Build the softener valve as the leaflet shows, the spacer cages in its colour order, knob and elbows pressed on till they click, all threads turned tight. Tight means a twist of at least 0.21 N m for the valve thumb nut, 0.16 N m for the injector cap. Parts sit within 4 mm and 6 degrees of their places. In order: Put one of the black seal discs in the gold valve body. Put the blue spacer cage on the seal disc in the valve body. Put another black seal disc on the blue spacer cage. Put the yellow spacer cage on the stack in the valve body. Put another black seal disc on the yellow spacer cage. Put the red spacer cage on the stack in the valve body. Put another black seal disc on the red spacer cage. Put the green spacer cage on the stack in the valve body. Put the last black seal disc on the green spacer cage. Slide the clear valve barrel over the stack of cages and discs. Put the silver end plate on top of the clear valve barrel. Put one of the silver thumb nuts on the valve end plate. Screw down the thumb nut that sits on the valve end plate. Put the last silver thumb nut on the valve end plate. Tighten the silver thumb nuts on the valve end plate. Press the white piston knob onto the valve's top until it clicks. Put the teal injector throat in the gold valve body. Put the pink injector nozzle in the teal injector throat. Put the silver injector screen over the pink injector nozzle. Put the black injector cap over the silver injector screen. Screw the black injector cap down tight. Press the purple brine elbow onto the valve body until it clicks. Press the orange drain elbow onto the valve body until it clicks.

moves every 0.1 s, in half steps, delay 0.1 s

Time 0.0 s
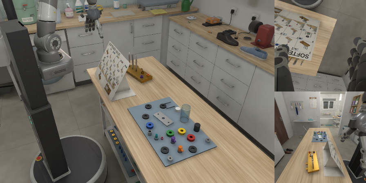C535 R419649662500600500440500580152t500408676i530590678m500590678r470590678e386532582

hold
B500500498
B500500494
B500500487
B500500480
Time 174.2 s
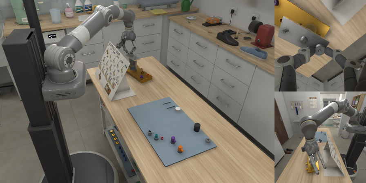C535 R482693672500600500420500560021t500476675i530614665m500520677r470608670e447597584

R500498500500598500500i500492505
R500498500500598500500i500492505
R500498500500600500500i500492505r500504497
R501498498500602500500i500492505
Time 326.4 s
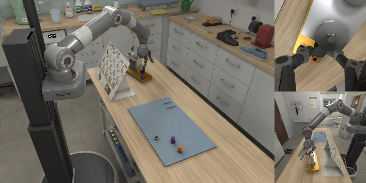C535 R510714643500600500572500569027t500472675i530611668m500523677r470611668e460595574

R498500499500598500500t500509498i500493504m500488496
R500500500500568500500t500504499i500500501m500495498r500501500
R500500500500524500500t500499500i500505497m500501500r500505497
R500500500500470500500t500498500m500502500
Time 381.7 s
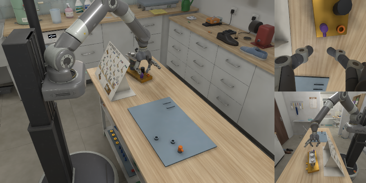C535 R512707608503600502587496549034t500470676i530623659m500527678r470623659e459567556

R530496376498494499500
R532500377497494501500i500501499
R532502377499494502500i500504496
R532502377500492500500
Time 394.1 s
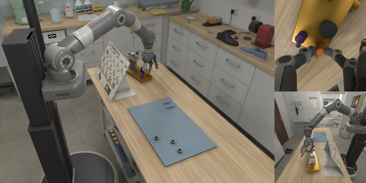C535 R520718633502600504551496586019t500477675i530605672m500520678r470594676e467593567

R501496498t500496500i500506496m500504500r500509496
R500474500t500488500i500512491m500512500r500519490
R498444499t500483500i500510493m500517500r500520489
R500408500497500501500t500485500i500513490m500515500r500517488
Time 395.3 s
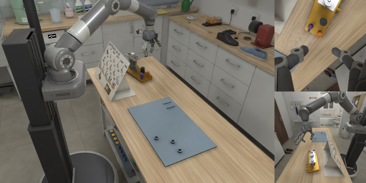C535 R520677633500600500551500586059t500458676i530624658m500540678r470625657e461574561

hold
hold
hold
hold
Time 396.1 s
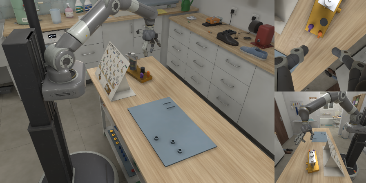C535 R520677633500600500551500586059t500458676i530625657m500540678r470625657e461575561

hold
hold
hold
hold
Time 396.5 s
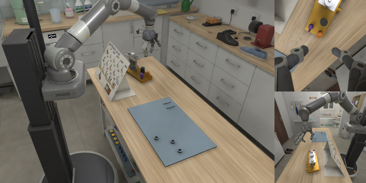C535 R520677633500600500551500586059t500458676i530625657m500540678r470625657e461575561

done
